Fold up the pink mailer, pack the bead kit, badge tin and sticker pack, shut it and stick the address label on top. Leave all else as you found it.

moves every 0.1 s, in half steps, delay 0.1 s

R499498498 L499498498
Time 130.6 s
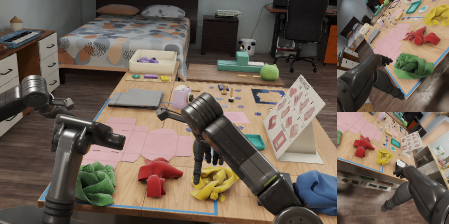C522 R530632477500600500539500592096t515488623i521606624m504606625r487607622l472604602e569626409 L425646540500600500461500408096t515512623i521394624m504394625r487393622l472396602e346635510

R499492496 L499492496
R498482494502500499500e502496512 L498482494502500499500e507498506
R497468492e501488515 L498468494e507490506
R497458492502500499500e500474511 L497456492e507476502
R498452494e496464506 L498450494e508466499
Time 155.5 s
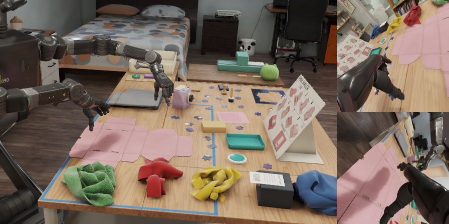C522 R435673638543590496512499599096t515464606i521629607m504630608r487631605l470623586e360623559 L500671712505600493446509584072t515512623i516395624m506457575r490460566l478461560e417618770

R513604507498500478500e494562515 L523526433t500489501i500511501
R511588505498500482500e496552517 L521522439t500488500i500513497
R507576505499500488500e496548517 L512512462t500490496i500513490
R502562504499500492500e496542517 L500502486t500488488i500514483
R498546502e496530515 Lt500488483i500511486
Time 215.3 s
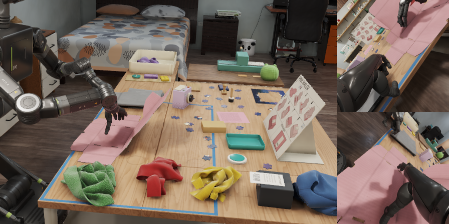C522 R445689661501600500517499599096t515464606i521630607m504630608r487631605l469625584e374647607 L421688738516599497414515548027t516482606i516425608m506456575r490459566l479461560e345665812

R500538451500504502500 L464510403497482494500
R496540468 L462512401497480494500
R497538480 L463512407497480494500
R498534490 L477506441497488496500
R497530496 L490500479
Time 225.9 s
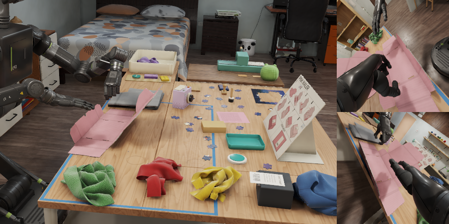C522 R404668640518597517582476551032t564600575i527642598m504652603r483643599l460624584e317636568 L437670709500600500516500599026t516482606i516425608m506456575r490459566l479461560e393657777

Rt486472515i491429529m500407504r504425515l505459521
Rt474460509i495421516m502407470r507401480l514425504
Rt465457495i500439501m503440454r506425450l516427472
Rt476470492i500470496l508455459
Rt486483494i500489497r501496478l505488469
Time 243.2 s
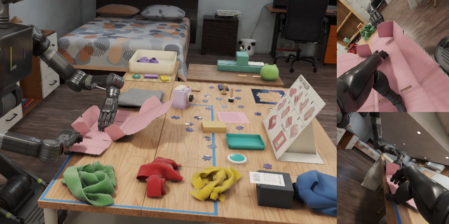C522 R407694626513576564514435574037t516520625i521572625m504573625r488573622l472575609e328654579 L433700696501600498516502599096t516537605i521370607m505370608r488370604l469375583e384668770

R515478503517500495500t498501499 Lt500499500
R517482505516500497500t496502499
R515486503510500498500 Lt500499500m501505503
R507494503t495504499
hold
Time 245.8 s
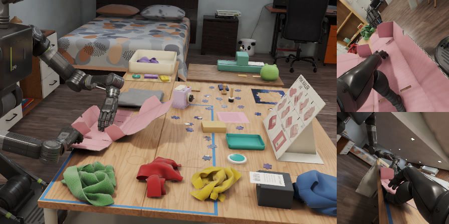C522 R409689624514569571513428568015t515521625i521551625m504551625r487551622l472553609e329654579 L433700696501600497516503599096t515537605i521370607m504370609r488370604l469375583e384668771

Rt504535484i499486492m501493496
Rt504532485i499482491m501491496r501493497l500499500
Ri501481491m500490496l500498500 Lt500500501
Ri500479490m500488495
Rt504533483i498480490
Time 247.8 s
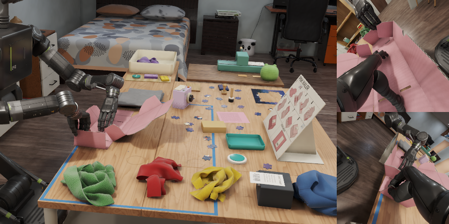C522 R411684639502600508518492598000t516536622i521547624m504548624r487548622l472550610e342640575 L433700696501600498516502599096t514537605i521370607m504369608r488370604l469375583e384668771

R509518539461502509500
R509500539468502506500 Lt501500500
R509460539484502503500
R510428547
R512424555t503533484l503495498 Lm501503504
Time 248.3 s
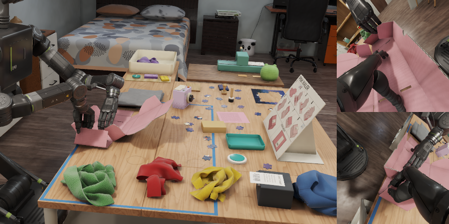C522 R413683646495598479517522596000t516535622i521547624m504547624r487548622l471552610e357638583 L433700696501600498516502599096t515537605i521370607m504370608r488370604l469375583e384668771

R513434563
R514450567
R509470541506500497500 Lm501503503
R498490488511502496500e478498478
R490506443517502495500e440502450
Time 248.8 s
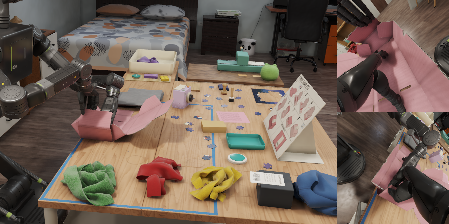C522 R415668660496598479517521596000t516535622i521547624m504547624r487548622l472552610e367634590 L433700697500600497516503599096t515537605i521370607m504369609r488370604l469375583e384668771

R487512429521502494500 Lm501504502
R488516435521502494500
R490518441521502494500
R492516455517502495500
R496508476i498479488l501498499
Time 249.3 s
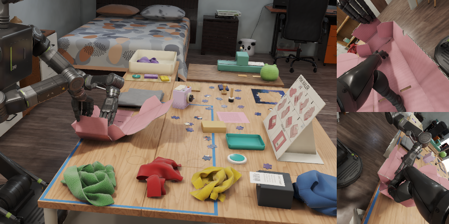C522 R412671645499600495518505598000t516535622i521547624m504547624r487548622l473549609e351635578 L433700696501600497516502599096t515537605i521370607m504370608r488370604l469375583e384668771

Lm500503503
R500498502500500500500
hold
Rl499500500
Rt501519493i499488494m500495497r501497499l499500500
Rt500502500i500499500m500499500r500499500l501500500 Lm501504503
Rt500499500i500501500m500501500r500501500l501501500
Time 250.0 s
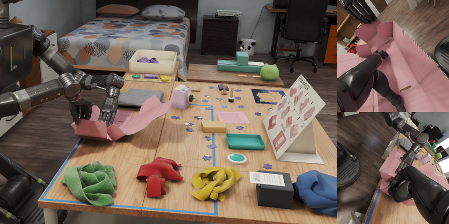C522 R412672642500600500518500598000t516535622i520547624m504547624r487548622l472548609e347636576 L433700697501600497516502599096t515537605i521370607m504369608r488370604l469375583e384668771

Rt500499500i500502500m500502500r500502500l501502500
Rt500499499i500502499m500502499r500503500l500503500
Rt500498500i500503500m500503500r500503500l499503500
Rt500492500i500513500m500512500r500508500l499511500 Lt501499500
Rt500487501i500517501m500516501r500517500l499516501
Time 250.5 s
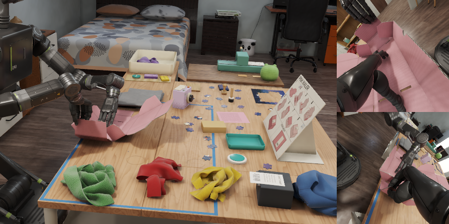C522 R412672642501600500518500598003t516532623i520550624m504550624r487550622l473551609e347635576 L433700696501600497516502599096t515537605i521370607m504370608r488370604l469375583e384668771

Rt499484501i500519501m500520501r500520500l499523501
Rt499488501i501517501m500516501r501515500l500519500
Rt500494501m500512501r501511500l500513499
Rt500500501m500506500r500507500
Rt500502500i500502500r500505500
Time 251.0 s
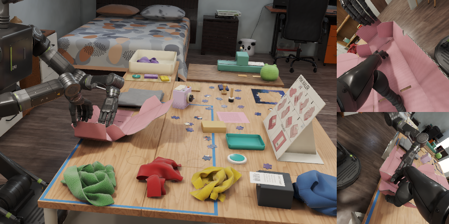C522 R412672642501600500518500598044t515515624i521574625m504574625r488572622l472577609e347635576 L433700696501600497516502599096t515537605i521370607m504370608r488370604l469375583e384668771

hold
hold
hold
R500484502500502500500
R500452502502504500500
R501436504504510499500 Lm500503503
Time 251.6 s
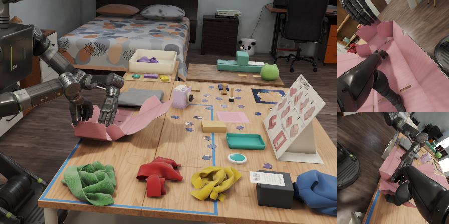C522 R412671642500600500519500598045t515517624i521576625m504577625r487577622l472579609e347635576 L433700696501600497516502599096t515537605i521370607m504370608r488370604l469375583e384668771

R501446506504520499500
R499466506506526501500
R499478506508530499500
R499486508508534499500
R500490510508536499500
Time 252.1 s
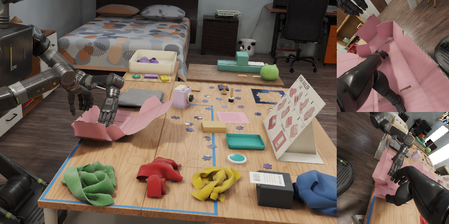C522 R412660643501600504536496593045t515517624i521576625m504577625r487577622l472579609e345632574 L433700697501600498516502599096t515537605i521370607m504369608r488370604l469375583e384668771

R500494510510536498500
R500496510510536498500
R500494510508534499500
R500494510508536499500e482492491 Lm501504503
R498496513508538497500
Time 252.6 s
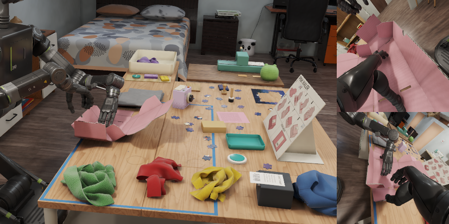C522 R412658646505599511564488576045t515517624i521576625m504577625r487577622l472579609e340631571 L433700697501600498516502599096t515537605i521370607m504369608r488370604l469375583e384668771

R495500519506536497500
R491508528504536499500 Lt502500500
R487514539502536500500
R482520550498536498500
R480524556496536499500
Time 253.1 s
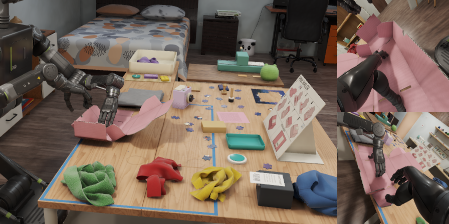C522 R411660652511599513585484550045t515517624i521576625m504577625r487577622l472579609e339633572 L433700696501600497516502599096t515537605i521370607m504370608r488370604l469375583e384668771

R476528561496536499500
R475530565495538497500
R475530565495538497500
R475530565494538499500
R475532565494536499500 Lt501499500
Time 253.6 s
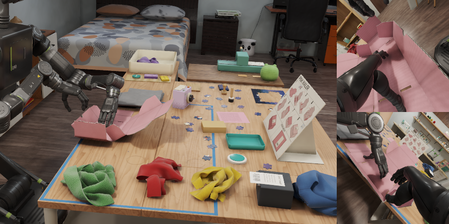C522 R405667667516599505597483520045t515517624i521576625m504577625r487577622l472579609e353649587 L433700696501600497516502599096t515537605i521370607m504370608r488370604l469375583e384668771

R477532563494536499500
R479526552494530499500e543538596
R487512529496516499500
R497502509
hold
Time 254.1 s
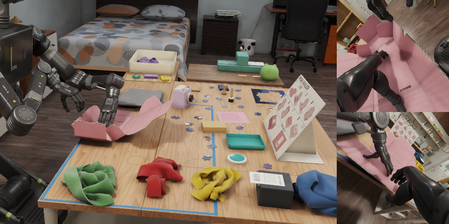C522 R399674680517598497598482494045t515517624i521576625m504577625r487577622l472579609e365660610 L433700697501600498516502599096t515537605i521370607m504369608r488370604l469375583e384668770

Lt501500500
hold
R500500498
R499500496
hold
hold
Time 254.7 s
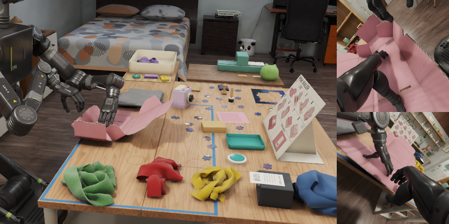C522 R399674680517598497598482494045t515517624i521576625m504577625r487577622l472579609e365660610 L433700697501600497516502599096t515537605i521370607m504369608r488370604l469375583e384668771

hold
R510518498500500498500
R517536495499498494500
R523544494498498490500
R525540493498500490500
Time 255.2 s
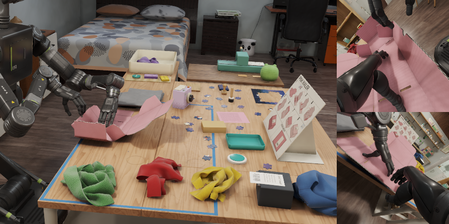C522 R402679679520598496598480495045t515516624i521576625m504577625r487577622l472579609e363661608 L433700697501600497516502599096t515537605i521370607m504369608r488370604l469375583e384668771

R526540495498500490500
R524536496498500490500e488500488
R514524498
R506508497
Lm501505503
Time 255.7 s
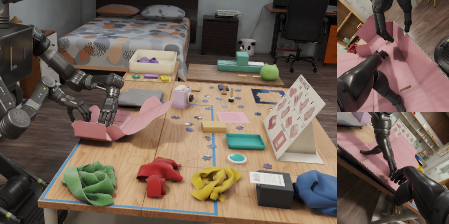C522 R408687679527596495596473495045t515516624i521576625m504577625r487577622l472579609e359662605 L433700697501600498516502599096t515537605i521370607m504369608r488370604l469375583e384668771

hold
Rt500503500i500497500m500497500r500497500l500496500
Rt500505500i500495500m500495500r500495500l500493500
Rt500505500r500495500
Rt500504500i500495500m500495500r500494500l500494500 Lm501505504
Rt500504500i500495500m500495500r500494500l500494500
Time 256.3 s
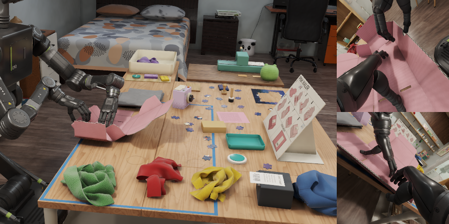C522 R408687678527596495596473495036t515521624i521572625m504572625r488572622l472573609e359662605 L433700696501600498516502599096t515537605i521370607m504370608r488370604l469375583e384668770

Rt500504500i500495500m500495500r500494500l500494500
Rt500504500i500495500m500495500r500494500l500495500
Rt500504500i500495500m500495500r500494500l500495500
Rt500504500i500495500m500495500r500494500l500495500
Rt500504500i500495500m500495500r500494500l500495500
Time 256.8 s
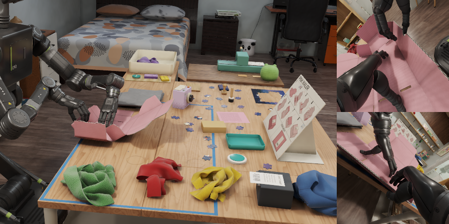C522 R408687678527596495596473495023t515526624i521564625m504564625r488563622l472564609e359662605 L433700697501600497516502599096t515537605i521370607m504369608r488370604l469375583e384668770

Rt500504500i500495500m500495500r500494500l500495500
Rt500505500i500495500m500495500r500494500l500495500
Rt500505500i500495500m500495500r500494500l500495500
Rt500505500i500495500m500495500r500494500l500495500
Rt500505500i500494500m500495500l500495500
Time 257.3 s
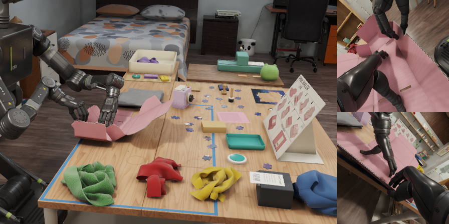C522 R408687678527596495596473495009t515533624i521557626m504557625r487554622l472557609e359662605 L433700697501600497516502599096t515537605i521370607m504369608r488370604l469375583e384668770

Rt500505500i500494500m500495500
Rt500505500m500496500
Rt501515495i499491496m500497498r500497500l500497500
Rt503529486i498484492m500494496
Rt505539477i498477487m501491494
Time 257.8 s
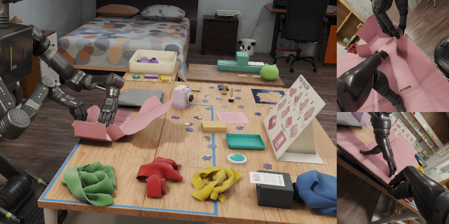C522 R408687678527596495596473495000t515538624i521553626m504552625r487550622l472552609e359662605 L433700697501600497516502599096t515537605i521370607m504369608r488370604l469375583e384668770

Rt505536479i499476487m501490494r501493497
Ri501474487m501488494r502492496l501498500
hold
hold
L498478513t500499500
L500442524
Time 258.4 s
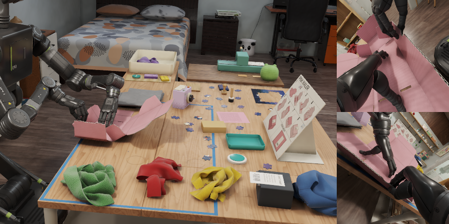C522 R408687678528596495596472495000t516540623i520553626m505552625r488548622l473549609e359662605 L433700697500600498516502599096t515537605i521370607m504370608r488370604l469375583e384668771

L509420541t500500501m500501501e518478519
L512422557m499497497
L515432571500498502500m499496497
L518440576501496504500
L521450573499492506500
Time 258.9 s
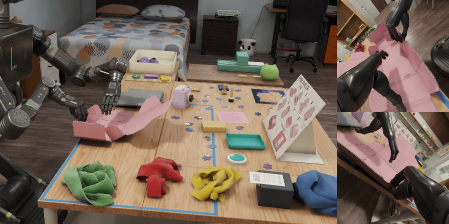C522 R408687678528596495596472496000t516540623i520553626m505551625r488548622l473548609e359662605 L436682711500600499515501599096t515537606i521370607m504371609r488370604l469375583e387663777

L524460565497488509500
L525474548494484513500
L527484536493478517500
L526494522492474522500
L527500516490472524500
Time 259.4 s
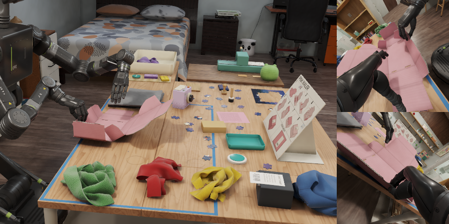C522 R408687678527596495596472496000t516540623i520553626m505551625r488548622l473548609e359662605 L443675724489599493500507600096t515537606i521370607m504370609r488370604l469375583e389658784

L528504511490470524500
L528504511490470524500
L526504512490470524500
L527504514492470524500
L527504514492470524500
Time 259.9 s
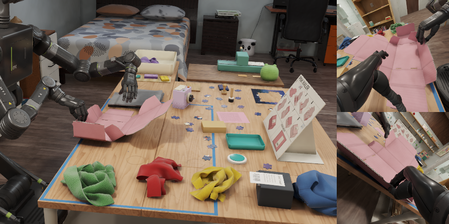C522 R408687678527596495596472496000t516540623i520553626m505551625r488548622l473548609e359662605 L449676727470593479471513595096t515537606i521370607m504370609r488370604l469375583e390657783

L527504514490470522500
L527504514490470522500
Rt503535480i498475487m500490495r501495497 L527504514490470524500
L525504514490470524500
L525504514490470522500
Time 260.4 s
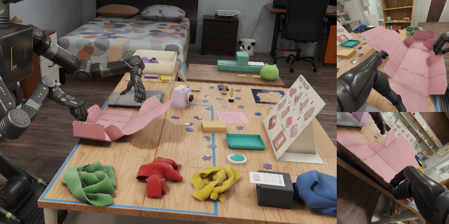C522 R408687678527596495596472495000t516540623i521553626m505551625r488548622l473548609e359662605 L456677730459582461444511582096t515537606i521370607m504370609r488370604l469375583e391657782

L525504514490470522500
L524504510490470524500
L525508504492472522500
L525516493493476519500
L526524475495482515500
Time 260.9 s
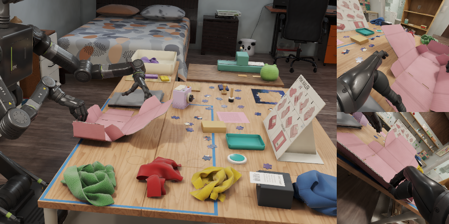C522 R408687678527596495596472495000t517540623i522553626m506551625r488548622l473548609e359662605 L463679732456569442423504563096t515537606i521370607m504370609r488370604l469375583e391657781

L524530463496486511500
L515522469
L504508487500496500500
hold
hold
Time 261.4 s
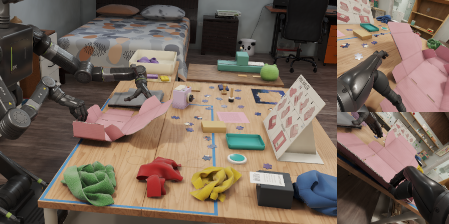C522 R408687678527596495596472495000t517540623i522553626m506551625r488548621l473548609e359662605 L468684726457564437418500557096t515537606i521370607m504370609r488370604l469375583e393657776

L496516476500502500500
L493534450
L491532437
L489518437
L487506437
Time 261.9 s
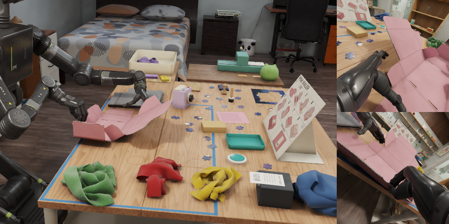C522 R408687678527596495596472495000t517540623i522553626m506551625r488548621l473548609e359662605 L467690717456564437418500557096t515537606i521370607m504370609r488370604l469375583e392659772

L480498445498502500500
R502502500501500504500 L455486477489506506500
R508500499501500506500 L431480510482508513500
R510498498501502506500 L421482526480508516500
R512498498501502506500 L423488524482506513500
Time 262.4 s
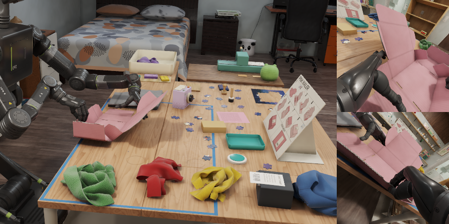C522 R409686678525597495597474495000t517539623i522552626m506551625r488548621l473548609e359661605 L456687710450556434420500560096t515537606i521370607m504370609r488370604l469375583e387666770

R514498498501500506500 L432498516488500510500
R512498498501500508500 L445502510493496507500i500501501
R512498498501500508500 L466504504
R514498498501502508500
R514498498503502508500 L498500500498502500500
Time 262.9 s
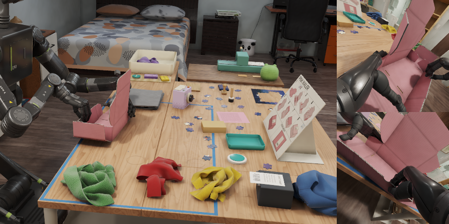C522 R412685678519598496598480494000t517540623i522552626m506551625r488548622l473548609e361660605 L442687713448548429420500560096t515537606i521370606m504370609r488369604l469375583e373674776

R514500498504500509500
R514500498502500512500t502534481 Li500501501
R516502497502500512500 Lr499499500
R514502498502500512500m499490494l501498499 Li500502501
R514502498502502512500
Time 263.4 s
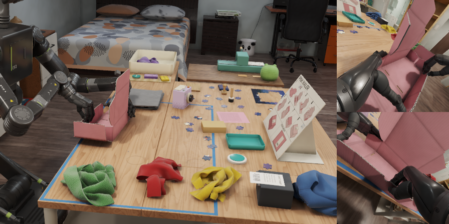C522 R415685677510599498599490494000t516540623i522552626m506551625r488549622l473549609e363659606 L442687713447547429420501560096t515537606i521370607m504370609r487369604l469375583e373674776

R509502496501502508500
Rm501492495l501499500 Lr500501501
R502502498
Li501501502
L497498496500498502500
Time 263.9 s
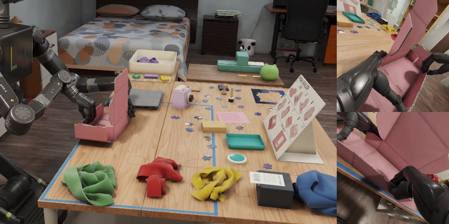C522 R416685677505600499600495494000t516540623i522552626m505551625r488549622l473548609e364658606 L442687713447547429420501560096t515537606i521370607m504370609r487369605l469375583e373674776

L497492494506492509500i501502502
L495486495511484518500
L493482493514480520500r501500499
L492484491512478520500i500501500
L492484489509476517500
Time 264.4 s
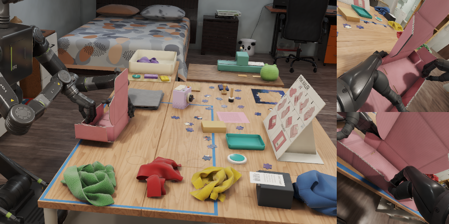C522 R416685677505600499600495494000t516540623i522552626m505551625r488549622l473548609e364658606 L441684712450546427414487550096t515537606i522371608m504370609r487369605l469375583e371675778

L494488489506472513500
L491492485505470507500
L491494481503470506500i499499500
L488496480500468502500i499499499
L488500480500470498500e455520498
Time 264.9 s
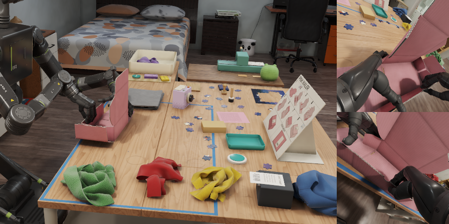C522 R416685677505600499600495494000t516540623i522552626m505551625r488549622l473548609e364658606 L440682708466546418406476526096t515537606i521371608m504369608r488369604l469375583e364678780

L491508485498480488500
Rt502534482l502499499 L495516495497492482500
L496514499498498486500
hold
Lt498499500
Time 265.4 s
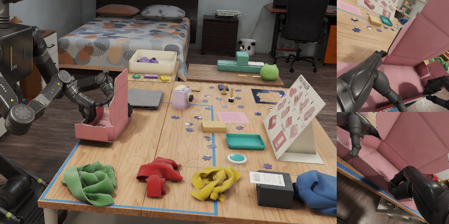C522 R416685677505600499600495494000t516540623i522552626m505551625r488549622l474548609e364658606 L440684706481546414402486514096t517537606i521370606m504369608r488369604l469375583e355682779

hold
Rt501526488i497481491m500494497r500495497l500499500 Lt497499501i500500501
Rt500509497i499493498m500498499r500498499l500499500 Lm500502500
Rt500499500i500501500m500501500r500501500l500501500 Lt496499501
Rt500499500r501502500l500502500
Rt500499500i500503500m500502500r500502500 Li501502501m500501501
Rt500499500i500503500m500503500r500503500l500503500 Lt495499500
Rt500495499i500508499m500507500r500507500l500506500
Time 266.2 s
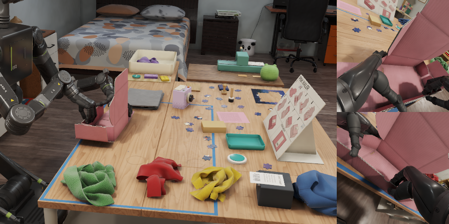C522 R416686677505600498600495493001t516537624i522554626m505552625r488551622l474550609e364658606 L440684706481546414402485514096t517537606i521370607m504370608r488369604l469375583e355682779

Rt499488500i500512500m500512501r500514500l499517501
Rt499483500i499516500m500514500r500518500l499520501 Lt495498501
Rt499488501m499514500r500512500l498517500 Li500501500
R498498500i499507500r500510500l500511499
Rt500499500
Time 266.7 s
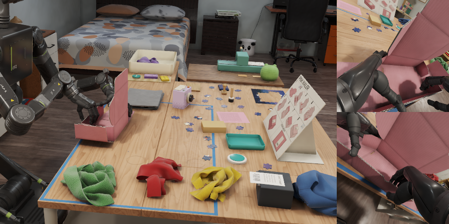C522 R416686677505600498600495493032t515522624i521570626m505568625r488568622l472570610e364658606 L440684706481546414402485514096t516537606i522370607m504370608r488369604l469375583e355682779

Lt495498501i499501501
hold
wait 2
R500492498 Lt495498502
R499460494502496500500e510480490
R498428488504492497500e517466481
